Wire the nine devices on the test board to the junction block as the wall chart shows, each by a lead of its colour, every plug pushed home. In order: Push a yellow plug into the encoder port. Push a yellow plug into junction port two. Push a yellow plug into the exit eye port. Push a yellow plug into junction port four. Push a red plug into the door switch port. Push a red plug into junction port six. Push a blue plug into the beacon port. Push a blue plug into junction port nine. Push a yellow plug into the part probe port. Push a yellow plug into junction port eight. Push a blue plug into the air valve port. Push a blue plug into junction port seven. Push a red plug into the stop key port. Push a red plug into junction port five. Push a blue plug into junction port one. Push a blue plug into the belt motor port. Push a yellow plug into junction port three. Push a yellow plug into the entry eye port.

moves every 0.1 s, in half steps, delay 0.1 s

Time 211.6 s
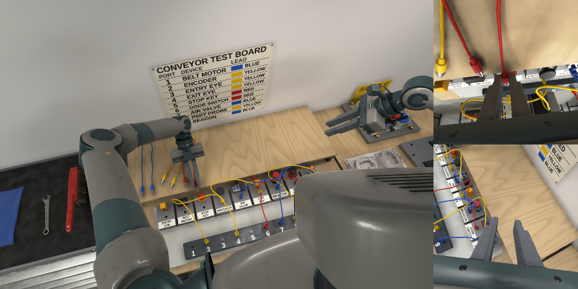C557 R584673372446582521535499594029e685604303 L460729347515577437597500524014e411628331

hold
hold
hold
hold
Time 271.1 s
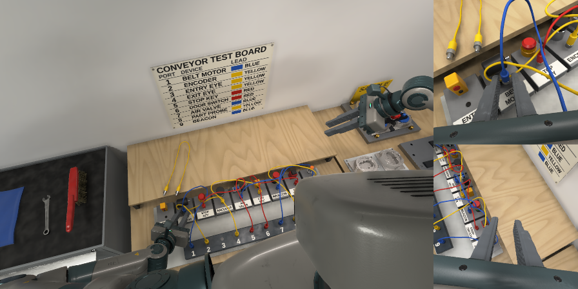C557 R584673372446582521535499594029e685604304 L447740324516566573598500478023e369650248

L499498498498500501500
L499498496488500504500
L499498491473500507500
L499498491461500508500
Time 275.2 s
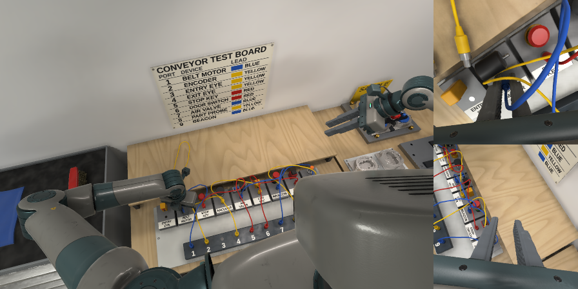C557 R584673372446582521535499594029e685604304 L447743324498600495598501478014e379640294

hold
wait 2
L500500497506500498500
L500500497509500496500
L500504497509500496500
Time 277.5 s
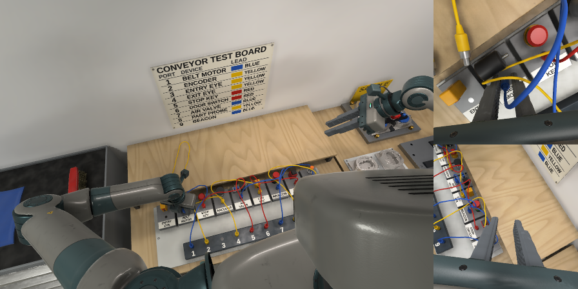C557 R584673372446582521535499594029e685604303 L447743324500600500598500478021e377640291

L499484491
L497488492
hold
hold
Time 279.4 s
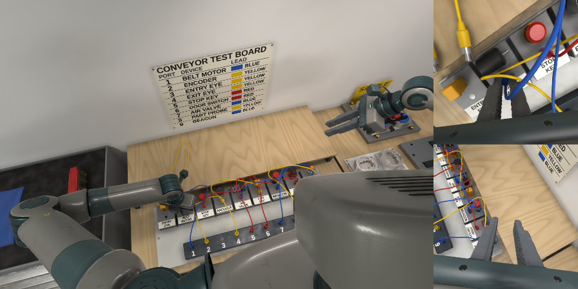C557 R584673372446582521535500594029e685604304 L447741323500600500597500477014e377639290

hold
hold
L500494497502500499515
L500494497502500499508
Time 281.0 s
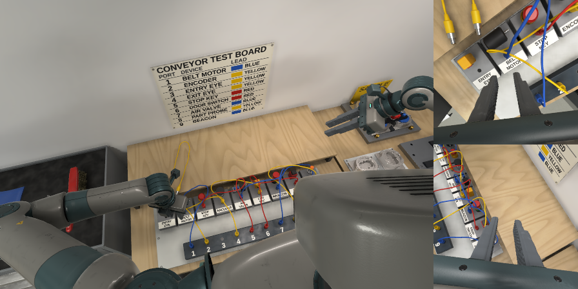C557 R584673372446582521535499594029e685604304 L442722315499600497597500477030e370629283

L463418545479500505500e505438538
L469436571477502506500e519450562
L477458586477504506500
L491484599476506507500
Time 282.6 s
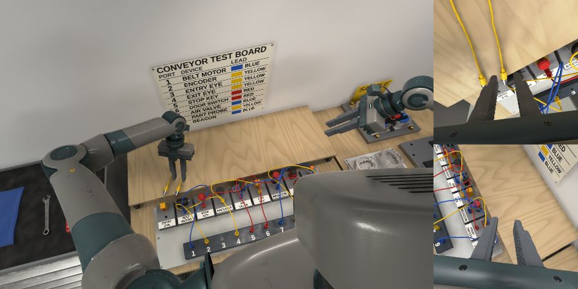C557 R584673372446582521535499594029e685604303 L444720352492593463597500477030e394627319

L488514476489502505500
L485524469485504506500
L484530467483504504500e517518510
L487540470487504502500e520524511
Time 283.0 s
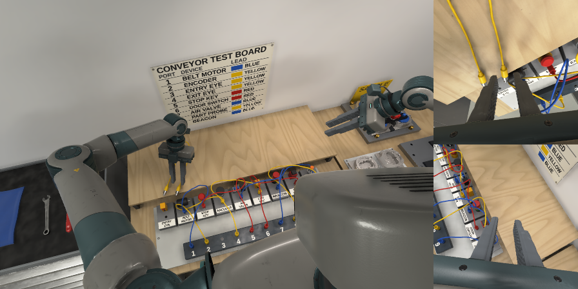C557 R584673372446582521535499594029e685604303 L442724348488589456597501475030e396629320

L488546476490502502500
L491540484494502502500
L496526491
L498512497
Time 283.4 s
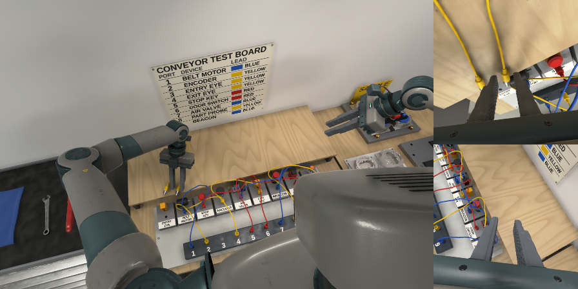C557 R584673372446582521535499594029e685604303 L440731345487587452597500474030e398633320

hold
L499500498
L499500498500500500470
hold
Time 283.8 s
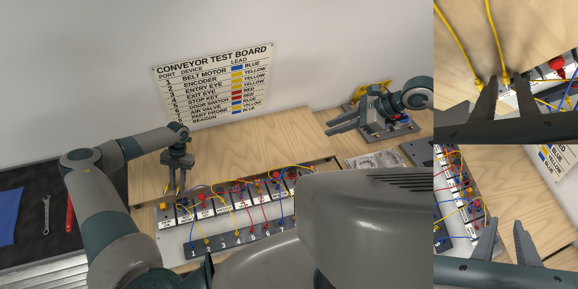C557 R584673372446582521535499594029e685604303 L440731345487587452597500474030e399634320

hold
L498498497
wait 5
L498496497
hold
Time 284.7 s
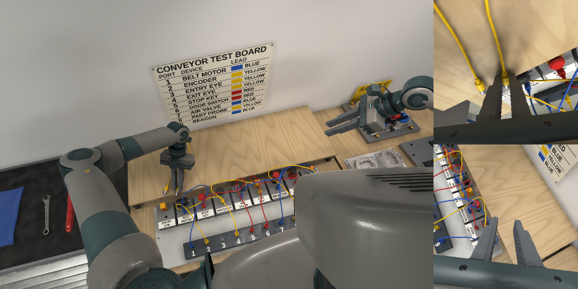C557 R584673372446582521535499594029e685604303 L440731345487587452597500474014e399634320

hold
hold
L499478498508496497500
L498458501515494494500
L502434506524490493500
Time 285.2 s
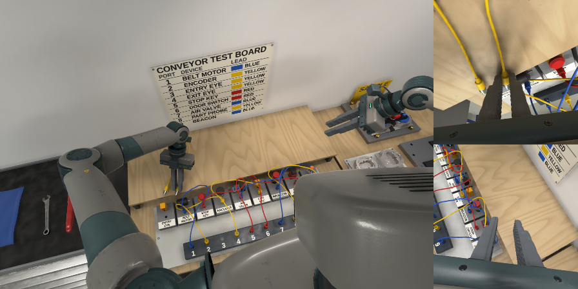C557 R584673372446582521535499594029e685604303 L440731345487587452597500474014e398633320

L507422510530488494500
L519416523536486492500e450444464
L527418532540484491500
L540430540543484492500
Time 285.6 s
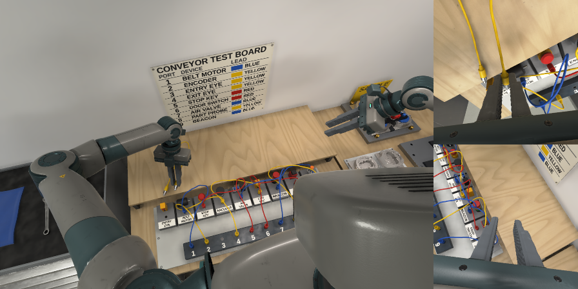C557 R584673372446582521535499594029e685604303 L442716348494595471598501482014e386622312

L547442540544486493500
L557456536544486493500
L563464531545486495500
L568476523545486495500
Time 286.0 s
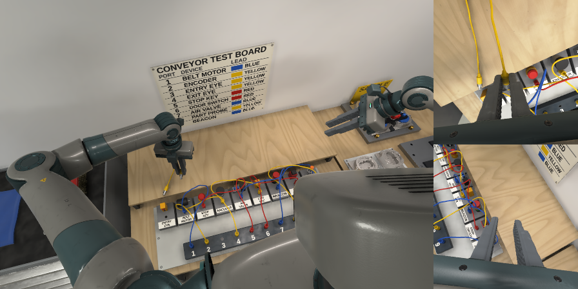C557 R584673372446582521535500594029e685604303 L451707355499600497600501491014e384619309

L573482517547486497500
L573490510545486498500
L572494506546486500500e530538525
L569500498546486500500e539550529
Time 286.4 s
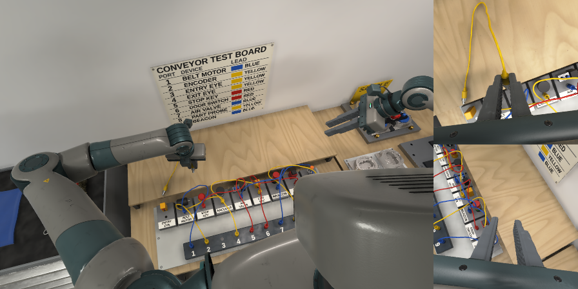C557 R584673372446582521535499594029e685604303 L462704358500598521600501499014e385622310

L564502494547486501500
L557506484546484502500
L548510478547484504500
L540510470545484505500
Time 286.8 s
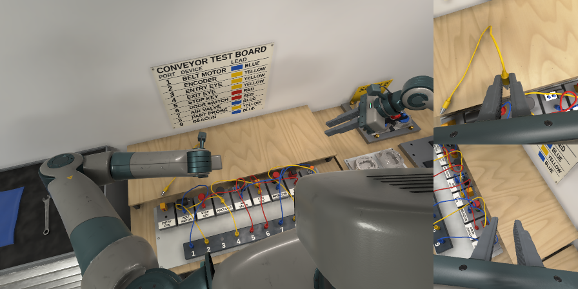C557 R584673372446582521535500594029e685604303 L474705357495587549600500509014e395636316

L532510463546486507500
L527508454546486507500e575596509
L524506447543488506500e573600496
L530504452533492502500e552624452
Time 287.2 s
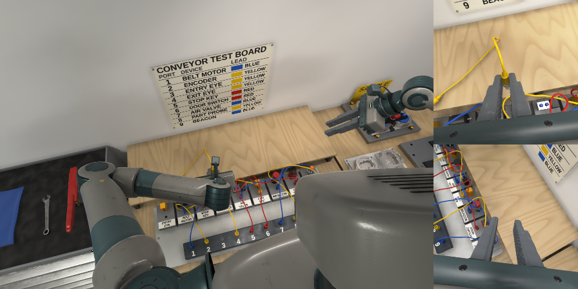C557 R584673372446582521535499594029e685604304 L480707351487570570598500518014e408654318

L522500465523496501500e523646396
L498498477515496504500e502648357
L482496481513496505500e497608373
L482496481513496505500e500566417
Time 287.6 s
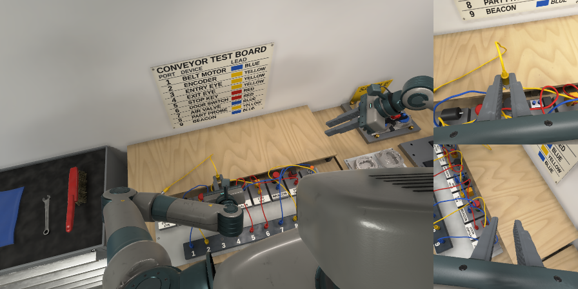C557 R584673372446582521535500594029e685604304 L484707345484561577598499521014e411673304

L493496483513498505500e507536454
L500500483511498505500e509526471
L502500482510498503500e510522476
L501498480510498503500e508520477
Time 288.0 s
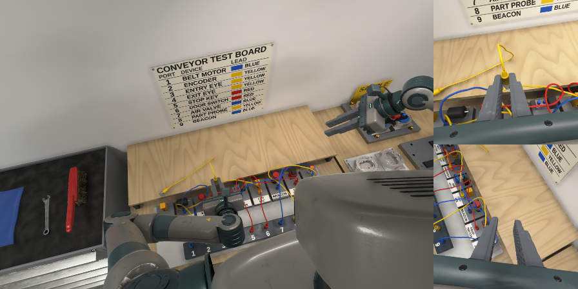C557 R584673372446582521535499594029e685604304 L482707342481555581597500523014e411682292

L501498460515496504500e513538449
L503498434523496506500e523562404
L507504405526494506500e529578360
L508508392523492506500e532578333
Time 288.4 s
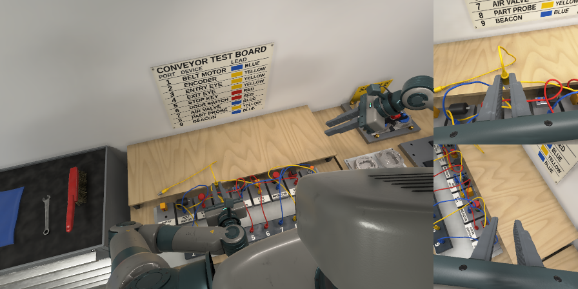C557 R584673372446582521535500594029e685604304 L483707337478548585597500525014e414689283

L507518388518490505500e535564319
L505530389512488504500e535548312
L504548394504488502500e535530312
L505566402496488498500e535516319
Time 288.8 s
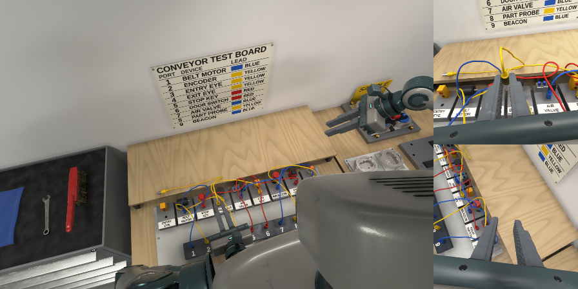C557 R584673372446582521535499594029e685604304 L484710318472538588595500530014e420701253

L505582413489490495500e537502333
L503592424485490493500e537494354
L502592440484490494500e531492401
L500584454483490493500
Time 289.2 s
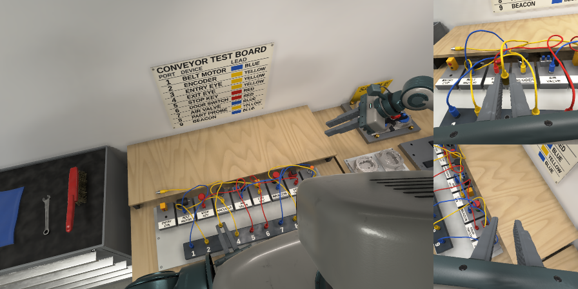C557 R584673372446582521535499594029e684604304 L485725301466543584593500538014e427702219

L499560471487492495500
L499532484
hold
L499502496499500498500
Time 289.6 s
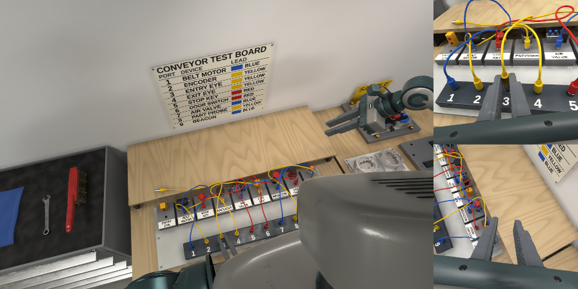C557 R584673372446582521535499594029e684604304 L485735297464549579591500541014e429702216

hold
hold
hold
hold
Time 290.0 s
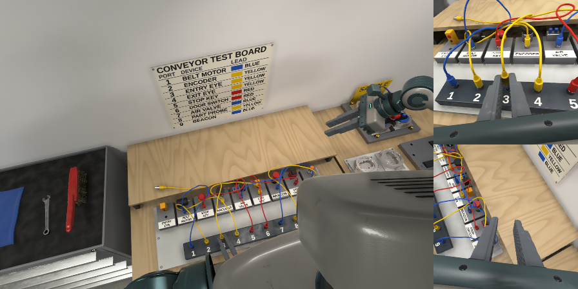C557 R584673372446582521535499594029e684604304 L485735296464550579591500541014e429702216

hold
L499502498
L499504498
L499508498
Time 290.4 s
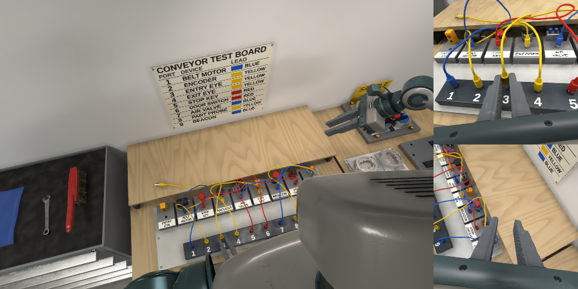C557 R584673372446582521535499594029e684604304 L485736296464550579591500541014e429702216

L499510498
L499514498
L499514498
L498514497
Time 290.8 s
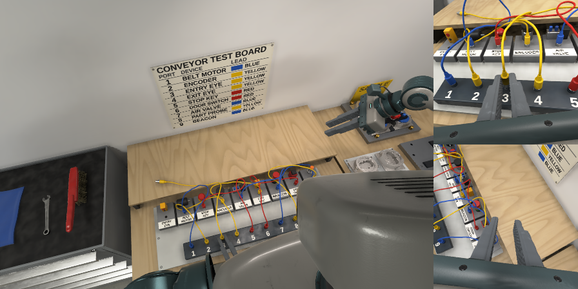C557 R584673372446582521535499594029e684604304 L485738296464550579591500541014e429702216

L499516498
L499516498
L499520498
L499520498
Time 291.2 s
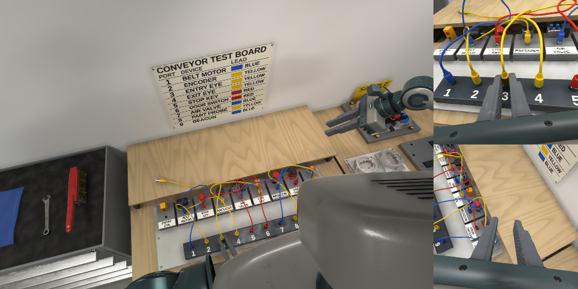C557 R584673372446582521535499594029e684604304 L485739296464549579591500542014e429702216

hold
hold
L499508498
L499504498
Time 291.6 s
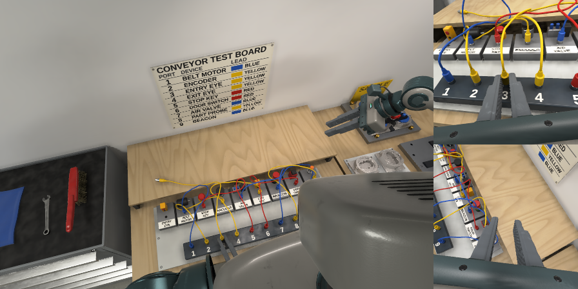C557 R584673372446582521535499594029e684603304 L485740296463548580591500542014e430702216

L498498497
L498494497e495500506
hold
hold
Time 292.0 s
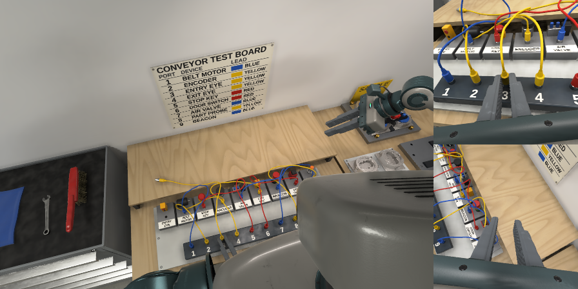C557 R584673372446582521535500594029e684604304 L485740297464550579591500541014e429702216

hold
hold
L498498497500500500500
hold
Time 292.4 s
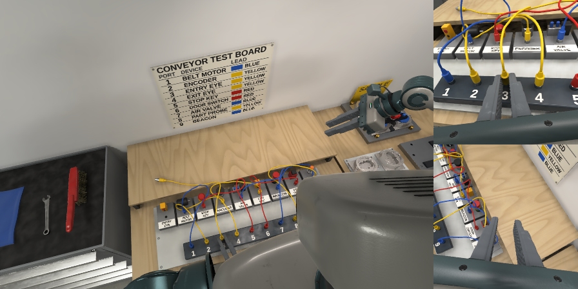C557 R584673372446582521535499594029e685604304 L485740297465551578591500541014e429702217

hold
hold
L499498498500500500500
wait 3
L499500498500500500514
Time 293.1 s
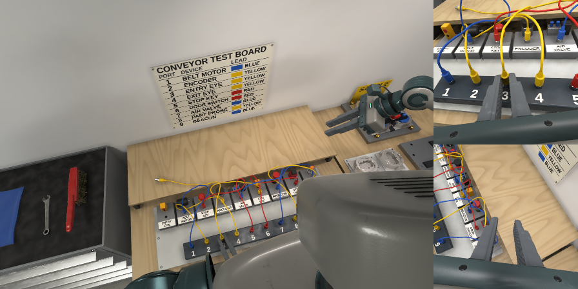C557 R584673372446582521535499594029e684604304 L485740297465551578591500541014e428702217

L498500497500500500510
L498498497
L501480494507516503500
L503458490513536505500
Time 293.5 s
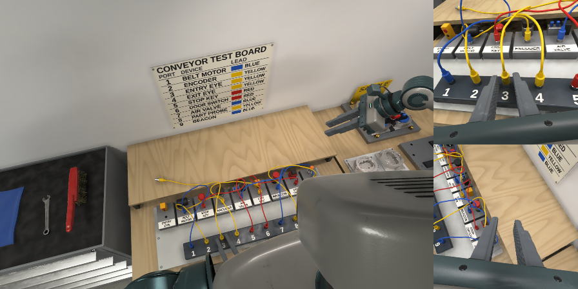C557 R584673372446582521535499594029e684604304 L485739297465551578591500541028e428702217

L502438486516554506506
L499426488515560504514e368432517
L489414505517562503507e354416536
L478404525517562500500e347396550
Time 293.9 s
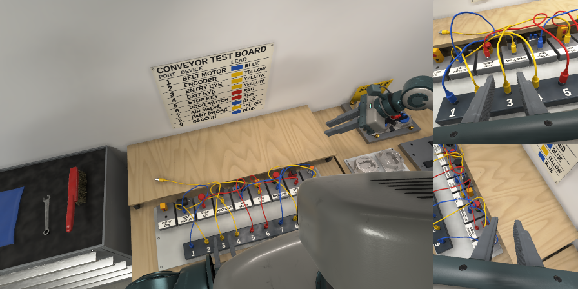C557 R584673372446582521535499594029e684604304 L486729295490544589599500511042e413694217

L467404550519562499500e339372563
L457410567516562499500
L450426579509562499500
L446442584500562500500
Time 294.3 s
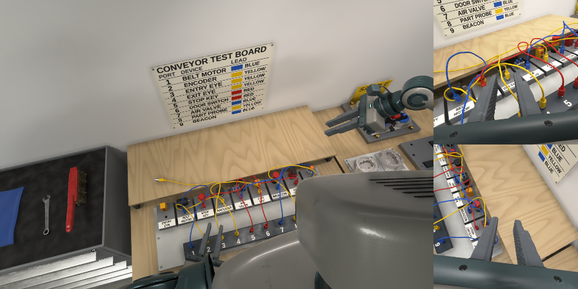C557 R584673372446582521535499594029e684604304 L479712306528534590595501470031e380666230

L447458578491554504500
L453470569484544509500
L460474562481536511500
L466478553482530513500
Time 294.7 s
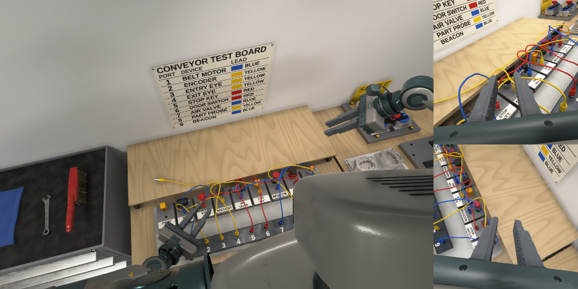C557 R584673372446582521535499594029e685604304 L471706319550543575583501444031e366642238

L470480545483524514500
L474484540481520515500
L476486536481518515500e487448548
L476488536481516515500e489450551
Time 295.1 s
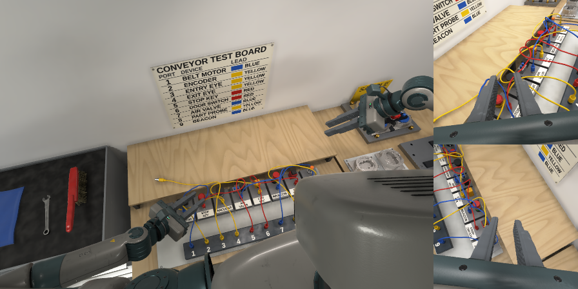C557 R584673372446582521535499594029e685604304 L466703326555553564575501434031e363632244

L476492532481516518500e493450556
L477494530481518518500e494444565
L476496529480518521500e498446567
L473498531480520524500e502446572
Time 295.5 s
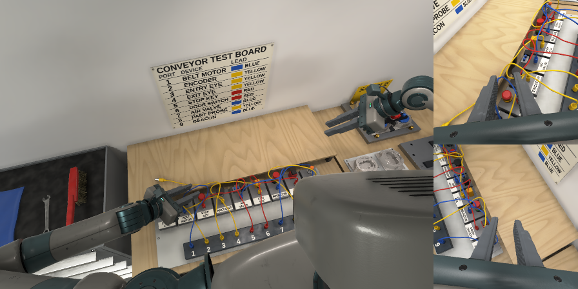C557 R584673372446582521535499594029e685604304 L462702333555565552568501426031e361623253

L469502532476522529500e509444586
L465506534474526533500e515436602
L461512535473528538500e525432617
L455516534472530544500e535436624
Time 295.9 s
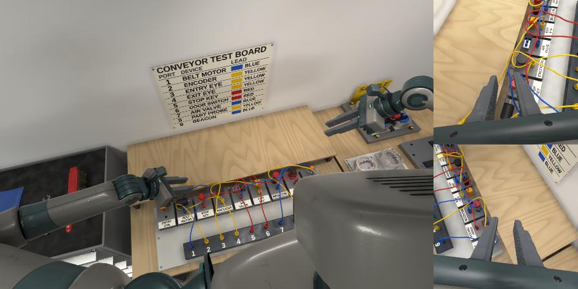C557 R584673372446582521535499594029e685604304 L456703339549580535557501418031e362614266

Re500500503 L453522530473532548500e544442626
L452526529474532550500e550464621
L452528526477534550500e555484613
L453528523479532551500
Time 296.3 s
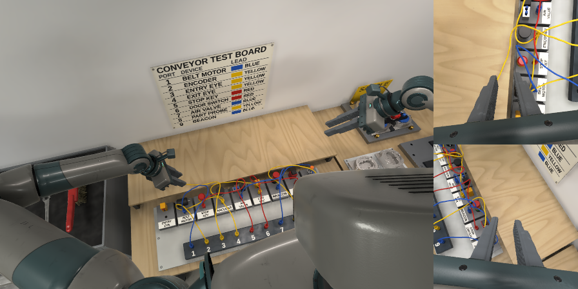C557 R584673372446582521535499594029e685604304 L447708346525596511537501407031e371603291

L454530522483532553500
L454530522486532554500
L454530522489534554500e568510594
L456530521493534553500e566522583
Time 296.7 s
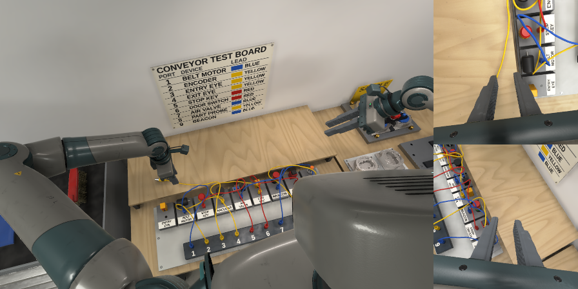C557 R584673372446582521535499594029e685605303 L439713350495600500517501401031e382602309

Re496492505 L458528520496534554500e565532576
L461526517499534554500e565540569
L463522516501534553500e565550562
L471518515503532549500e556556549
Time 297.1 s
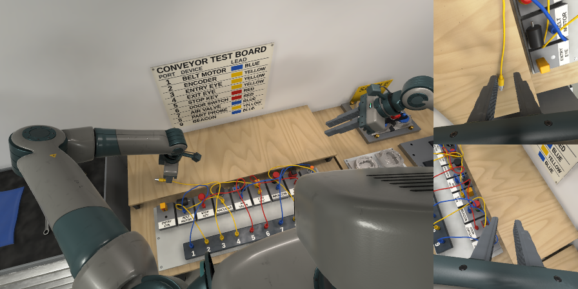C557 R584673372446582521535499594029e685604303 L433717353467595501498501400031e390606318

L481510511505524535500e539544531
Le520526515
hold
hold
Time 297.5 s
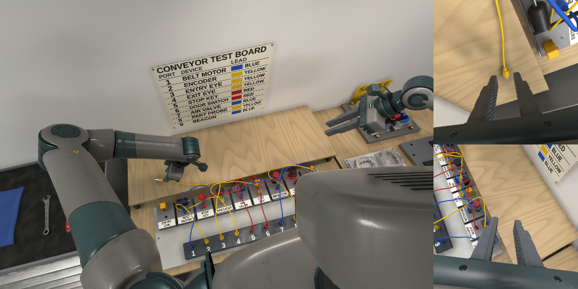C557 R584673372446582521535499594029e685604303 L430719355450586508485501401031e397613324

hold
L483508500500500507500
L471516503500498514500
L459526504501498519500e513540505
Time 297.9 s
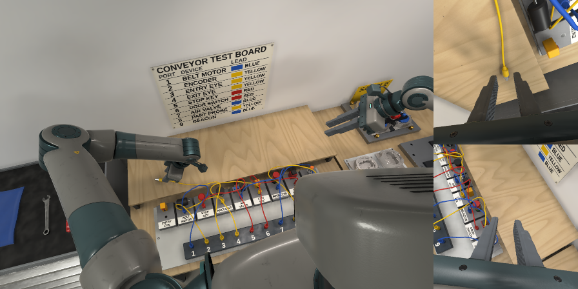C557 R584673372446582521535499594029e685604303 L428720356447584508485500401031e398614325

L457532505502500520500e509554499
L460542501503500518500e510560498
L467548501503500515500
L480540499502500510500
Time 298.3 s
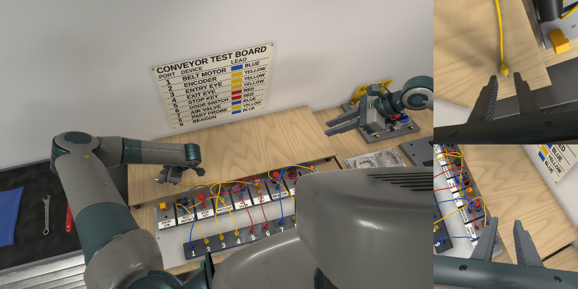C557 R584673372446582521535499594029e685604303 L422726357439579509486500401031e399621325

L490528500
hold
hold
hold
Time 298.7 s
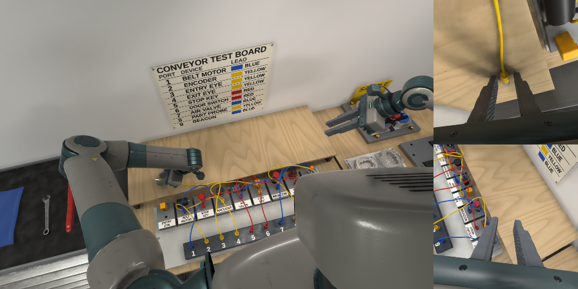C557 R584673372446582521535499594029e685604303 L420731357436576509486500401031e402626325

L498500497500500500470
hold
hold
hold
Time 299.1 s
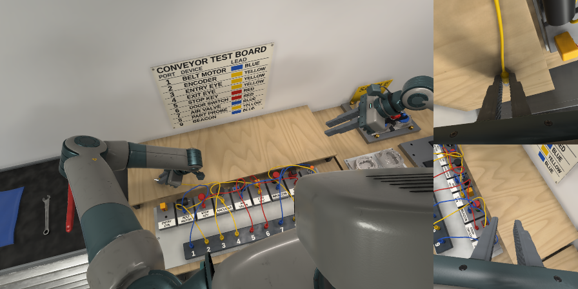C557 R584673372446582521535499594029e685604303 L420731357436576509486500401014e402626325

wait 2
L501480494500490493500
L503462490500480486500
L506442484501468477500
L508436477501460473500
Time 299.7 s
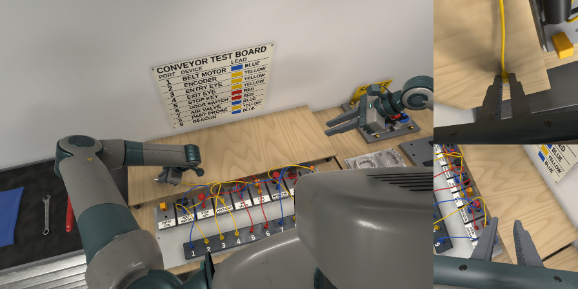C557 R584673372446582521535500594029e685604303 L420727356439579504493500400014e400624324

L513436469503454469500
L518440466503450466500
L520446462506450464500
L522450462508450463500
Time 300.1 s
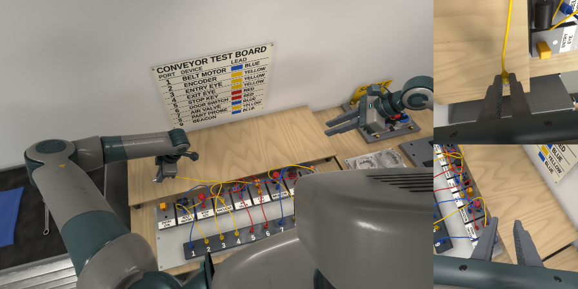C557 R584673372446582521535499594029e685604303 L423717351456589491521501402014e390618317

L523456460512450462500e441478429
L525462458516450464500
L523466457519452465500
L522472458520452466500
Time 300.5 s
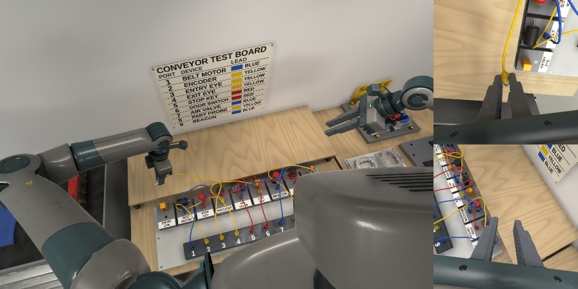C557 R584673372446582521535499594029e685604303 L428708344483598490552501415014e377613300

L520476459523452467500
L519482457526452467500
L516490460530454469500
L513496459532454473500
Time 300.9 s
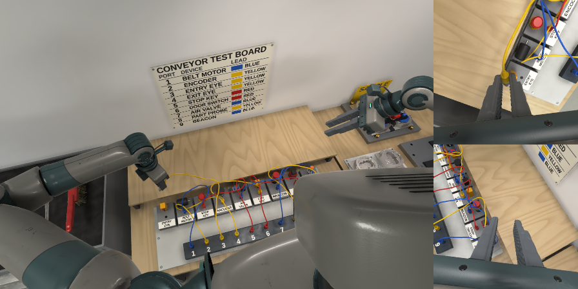C557 R584673372446582521535499594029e685604303 L431705337503600504575500434014e367614281

L509504460535454473500
L504510461537456476500
L499520460540458477500
L495530462544460479500
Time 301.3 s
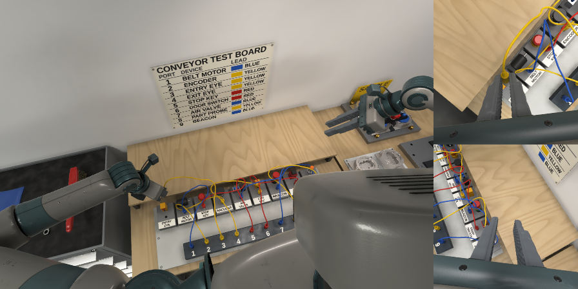C557 R584673372446582521535499594029e685604304 L432706331512596524589500454014e362617265

L490536465543466482500
L489542466541472486500
L487546470538480488500
L485556469535486490500
